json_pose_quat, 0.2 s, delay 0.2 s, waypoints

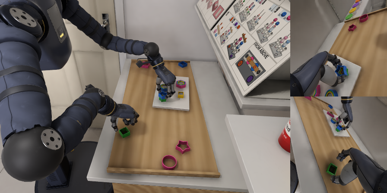R 323 -178 64, 0 0 -100, 90 43 0, 57, tips 15 11 124, 24 82 125, 7 83 126, -10 40 66, -21 39 60. L 528 6 64, -1 -1 -100, -65 76 0, 29, tips 15 -22 124, 24 -67 125, 6 -65 125, -10 -42 56, -22 -42 51. Base. Camera 336 -756 660, 10 78 -62, 99 -13 0
{"right": {"position": [0.323, -0.178, 0.064], "rotation": [0.000, -0.534, -0.846, -0.002], "gripper": 0.057, "thumb": [0.015, 0.011, 0.124], "index": [0.024, 0.082, 0.125], "middle": [0.007, 0.083, 0.126], "ring": [-0.010, 0.040, 0.066], "little": [-0.021, 0.039, 0.060]}, "left": {"position": [0.528, 0.006, 0.064], "rotation": [0.008, 0.347, -0.938, 0.001], "gripper": 0.029, "thumb": [0.015, -0.022, 0.124], "index": [0.024, -0.067, 0.125], "middle": [0.006, -0.065, 0.125], "ring": [-0.010, -0.042, 0.056], "little": [-0.022, -0.042, 0.051]}, "base": [0.000, 0.000, 0.000]}

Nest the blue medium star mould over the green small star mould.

{"right": {"rotation": [0.001, -0.537, -0.844, -0.002], "thumb": [0.016, 0.011, 0.124]}, "left": {"position": [0.527, 0.005, 0.049], "rotation": [0.006, 0.340, -0.940, 0.002], "gripper": 0.014, "thumb": [0.016, -0.034, 0.122], "index": [0.023, -0.061, 0.124], "middle": [0.006, -0.059, 0.123], "ring": [-0.011, -0.042, 0.056], "little": [-0.021, -0.042, 0.050]}, "base": [0.000, 0.000, 0.001]}
